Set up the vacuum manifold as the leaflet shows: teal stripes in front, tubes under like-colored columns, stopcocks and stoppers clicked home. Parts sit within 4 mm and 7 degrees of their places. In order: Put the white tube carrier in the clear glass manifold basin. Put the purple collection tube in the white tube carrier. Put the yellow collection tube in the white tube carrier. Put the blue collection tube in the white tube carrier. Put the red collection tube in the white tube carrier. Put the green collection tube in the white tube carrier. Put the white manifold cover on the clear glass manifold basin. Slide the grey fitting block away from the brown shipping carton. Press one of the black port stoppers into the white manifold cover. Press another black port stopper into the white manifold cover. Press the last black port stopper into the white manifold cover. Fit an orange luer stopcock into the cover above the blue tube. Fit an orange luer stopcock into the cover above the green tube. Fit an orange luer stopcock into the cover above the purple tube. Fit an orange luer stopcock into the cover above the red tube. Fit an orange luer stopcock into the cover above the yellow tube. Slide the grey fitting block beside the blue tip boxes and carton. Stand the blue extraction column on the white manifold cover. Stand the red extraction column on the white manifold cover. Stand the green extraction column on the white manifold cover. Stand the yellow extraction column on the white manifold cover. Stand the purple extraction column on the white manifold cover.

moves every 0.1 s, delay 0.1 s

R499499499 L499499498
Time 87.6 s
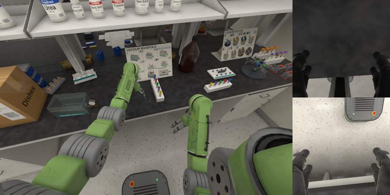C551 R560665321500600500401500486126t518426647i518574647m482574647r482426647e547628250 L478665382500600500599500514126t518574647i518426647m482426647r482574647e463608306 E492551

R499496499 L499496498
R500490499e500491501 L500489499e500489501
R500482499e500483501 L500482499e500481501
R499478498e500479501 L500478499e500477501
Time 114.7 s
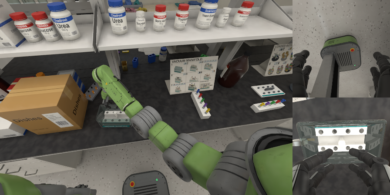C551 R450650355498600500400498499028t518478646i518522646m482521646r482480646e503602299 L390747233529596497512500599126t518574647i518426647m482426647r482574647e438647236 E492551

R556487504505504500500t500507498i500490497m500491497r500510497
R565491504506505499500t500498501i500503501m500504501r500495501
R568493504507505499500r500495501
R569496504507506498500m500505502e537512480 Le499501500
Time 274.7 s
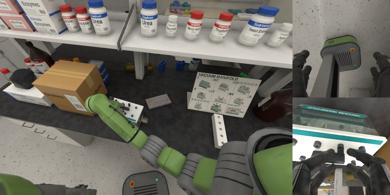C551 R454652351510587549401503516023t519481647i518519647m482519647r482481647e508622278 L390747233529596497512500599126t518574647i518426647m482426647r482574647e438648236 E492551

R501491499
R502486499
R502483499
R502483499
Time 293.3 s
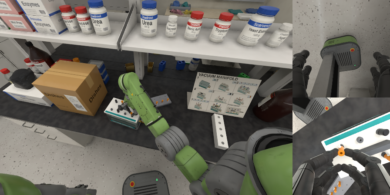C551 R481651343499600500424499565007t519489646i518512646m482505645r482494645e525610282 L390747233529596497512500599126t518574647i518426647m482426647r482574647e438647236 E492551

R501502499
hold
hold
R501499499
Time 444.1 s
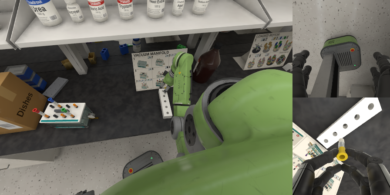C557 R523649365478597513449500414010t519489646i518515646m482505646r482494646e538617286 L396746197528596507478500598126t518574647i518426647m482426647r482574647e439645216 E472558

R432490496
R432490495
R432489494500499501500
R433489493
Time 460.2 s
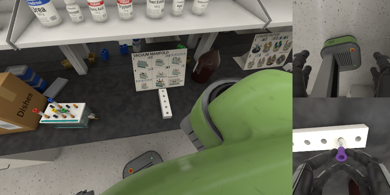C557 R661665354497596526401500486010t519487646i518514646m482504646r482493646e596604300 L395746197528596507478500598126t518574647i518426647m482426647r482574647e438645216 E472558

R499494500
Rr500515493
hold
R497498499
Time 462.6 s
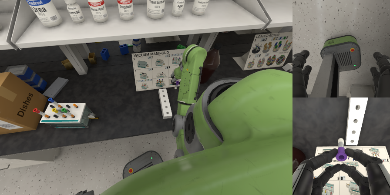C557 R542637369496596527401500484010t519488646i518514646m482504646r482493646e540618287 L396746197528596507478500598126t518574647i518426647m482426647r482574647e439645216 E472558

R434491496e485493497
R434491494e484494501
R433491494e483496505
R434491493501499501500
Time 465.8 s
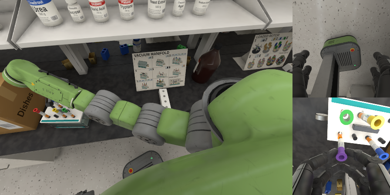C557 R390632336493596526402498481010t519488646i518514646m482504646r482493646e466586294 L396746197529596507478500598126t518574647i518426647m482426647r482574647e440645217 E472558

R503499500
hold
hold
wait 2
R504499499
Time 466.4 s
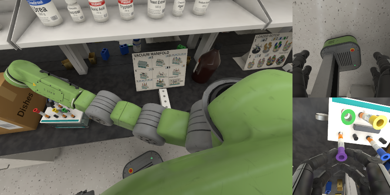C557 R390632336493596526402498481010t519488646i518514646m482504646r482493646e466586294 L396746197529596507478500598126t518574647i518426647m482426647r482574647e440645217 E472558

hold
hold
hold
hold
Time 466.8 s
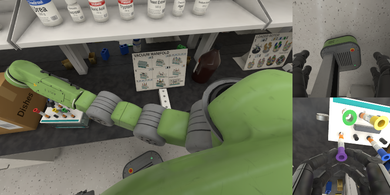C557 R390632336493596526402498481010t519488646i518514646m482504646r482493646e466587293 L396746197529596507478500598126t518574647i518426647m482426647r482574647e440645217 E472558

R501499499500501500500
R500499500501501500500
hold
R502501499
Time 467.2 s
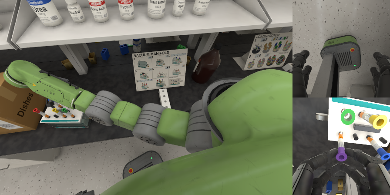C557 R390632336494596527402499482010t519488646i518514646m482504646r482493646e466586293 L396746197529596507478500598126t518574647i518426647m482426647r482574647e440645217 E472558

R502501499
R502502499
R502503499
R502505499
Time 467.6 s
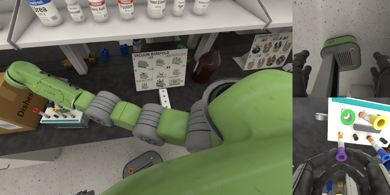C557 R390634336494596527402499482010t519488646i518514646m482504646r482493646e466587293 L396746197529596507478500598126t518574647i518426647m482426647r482574647e440645217 E472558

R502506500
R502505500
R502503499
R502500499
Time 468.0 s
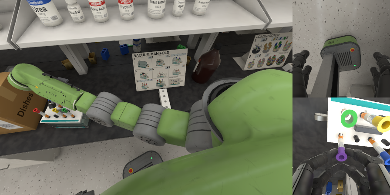C557 R390636336494596527402499482010t519488646i518514646m482504646r482493646e466588293 L396746197529596507478500598126t518574647i518426647m482426647r482574647e440645216 E472558

hold
hold
Rt500505498i500493498m500492497r500508497
Rt500500499i500499500m500499500r500501500
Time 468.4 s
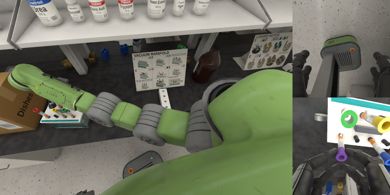C557 R390636336494596527402499482010t519488646i518514646m482504646r482493646e466588293 L396746197529596507478500598126t518574647i518426647m482426647r482574647e440645217 E472558

Rt500499500i500501500m500501500r500499500
Rt500499500i500502500m500501500r500499500
Rt500498500m500502499r500498499
Rt500497500i500502500m500502500r500498500
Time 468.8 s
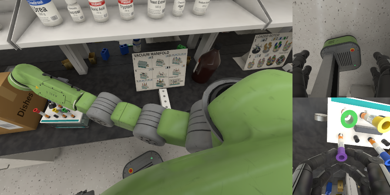C557 R390636336494596527402499482015t519485646i518516646m482506646r482491646e466588293 L396746197529596507478500598126t518574647i518426647m482426647r482574647e440645217 E472558

Rt500491500i500508500m500513500r500488500
Rm500515500r500488500
Rt500496500i500505500r500490500
Ri500501500m500507500
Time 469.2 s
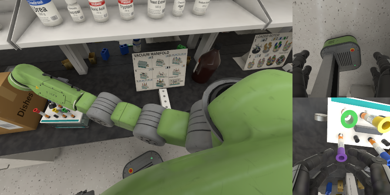C557 R390636336494596527402499482030t519477646i518523646m482519646r482480646e466588293 L396746197529596507478500598126t518574647i518426647m482426647r482574647e440645217 E472558

hold
hold
R502498499
R502496499
R502492500
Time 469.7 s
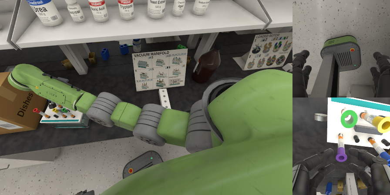C557 R390635336494596527402499482029t519478646i518523646m482522646r482478646e466588293 L396746197529596507478500598126t518574647i518426647m482426647r482574647e440645217 E472558

R502487500
R502482499
R502478499
R502481499
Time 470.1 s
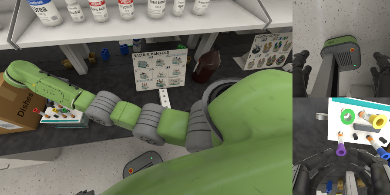C557 R390630336493596527402498482029t519478646i518523646m482522646r482478646e465585293 L396746197529596507478500598126t518574647i518426647m482426647r482574647e440645216 E472558

hold
R502497499
R502499500
hold
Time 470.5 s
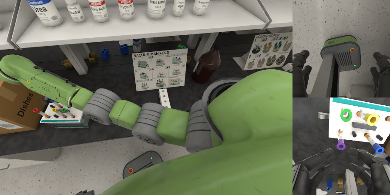C557 R390626336493596527402498482029t519478646i518523646m482522646r482478646e465583293 L396746197529596507478500598126t518574647i518426647m482426647r482574647e440645217 E472558

hold
R513488500t500496500i500504500m500504500r500496500
R525477501t500494500i500505500m500506500r500494500
R539470504500500500500
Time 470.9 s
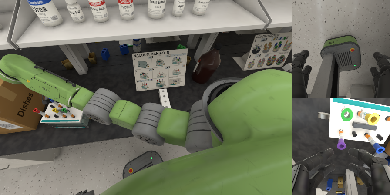C557 R394622336493596527402498482035t519474646i518525646m482525646r482475646e468585293 L397746197529596507478500598126t518574647i518426647m482426647r482574647e440645217 E472558

R549468506
R554469507
R555472508500501498500e533490500
R548480507e532485498
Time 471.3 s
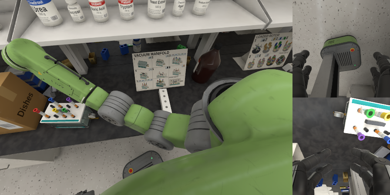C557 R411611339492596528402497481040t519472646i518528646m482528646r482472646e481586293 L396746197528596507478500598126t518574647i518426647m482426647r482574647e440645217 E472558

R539486506e527484498
R523493503
R509497501
hold
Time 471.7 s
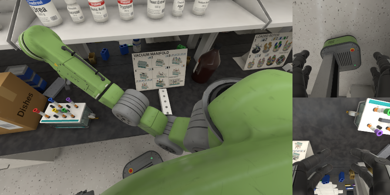C557 R424606341493596528402499482040t519472646i518528646m482528646r482472646e488583293 L396746197528596507478500598126t518574647i518426647m482426647r482574647e439645216 E472558

hold
hold
hold
hold
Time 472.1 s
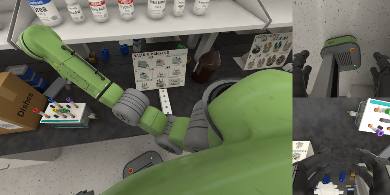C557 R424606341494596528402499482040t519472646i518528646m482528646r482472646e489582293 L396746197529596507478500598126t518574647i518426647m482426647r482574647e440645216 E472558

hold
R502499499
hold
hold
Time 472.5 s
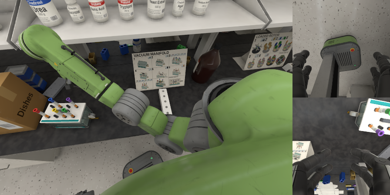C557 R424606341494596528402499482040t519472646i518528646m482528646r482472646e488582293 L396746197529596507478500598126t518574647i518426647m482426647r482574647e439645216 E472558

hold
hold
hold
hold
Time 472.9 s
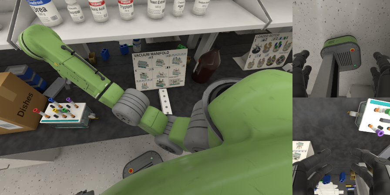C557 R424606341495596528402499482040t519472646i518528646m482528646r482472646e489582293 L396746197529596507478500598126t518574647i518426647m482426647r482574647e439645216 E472558

hold
hold
hold
hold
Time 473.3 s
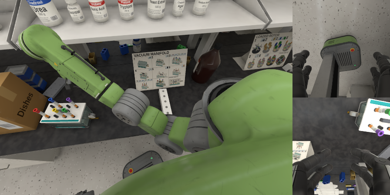C557 R424606341494596528402499482040t519472646i518528646m482528646r482472646e488582293 L396746197529596507478500598126t518574647i518426647m482426647r482574647e439645216 E472558

done
